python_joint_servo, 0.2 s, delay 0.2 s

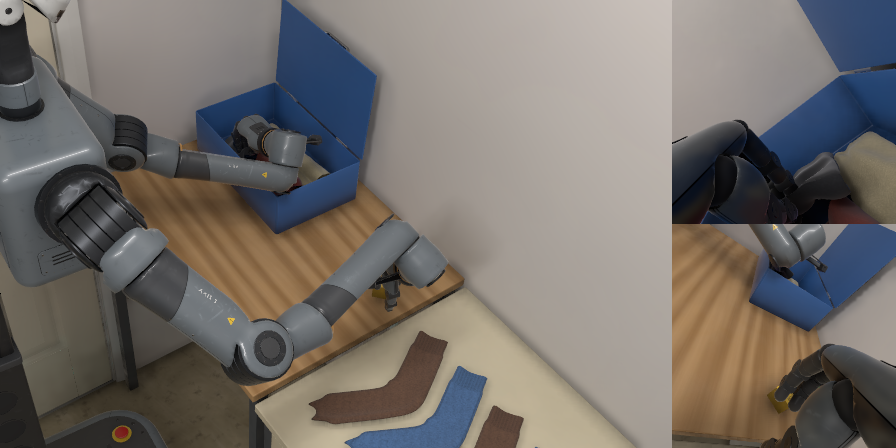R joints 28 46 -25 83 81 -70 -54, 595 -264 915, 0 -1 -100, 35 94 -1, 39, tips 17 19 124, 26 75 125, 6 75 124, -15 75 121. L joints 36 1 -20 42 -41 -103 118, 602 286 879, 0 42 -91, 6 -90 -42, 0, tips 12 -35 124, 24 -50 125, 6 -53 125, -13 -49 122. Torso joints 761. Base. Camera -189 -1133 2242, 43 57 -70, 84 -54 7
right.servo_j([0.487, 0.803, -0.428, 1.453, 1.418, -1.227, -0.944])
right.gripper.move(0.039)
right.move_thumb(0.017, 0.019, 0.124)
right.move_index(0.026, 0.075, 0.125)
right.move_middle(0.006, 0.075, 0.124)
right.move_ring(-0.015, 0.075, 0.121)
left.servo_j([0.630, 0.011, -0.343, 0.725, -0.708, -1.791, 2.061])
left.gripper.move(0.000)
left.move_thumb(0.012, -0.035, 0.124)
left.move_index(0.024, -0.050, 0.125)
left.move_middle(0.006, -0.053, 0.125)
left.move_ring(-0.013, -0.049, 0.122)
torso.move(0.761)
base.move(0.000, 0.000, 0.000)

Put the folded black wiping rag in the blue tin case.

left.servo_j([0.623, -0.008, -0.297, 0.738, -0.652, -1.749, 2.057])
left.move_thumb(0.020, -0.065, 0.110)
left.move_index(0.023, -0.033, 0.117)
left.move_middle(0.006, -0.043, 0.120)
left.move_ring(-0.013, -0.047, 0.121)
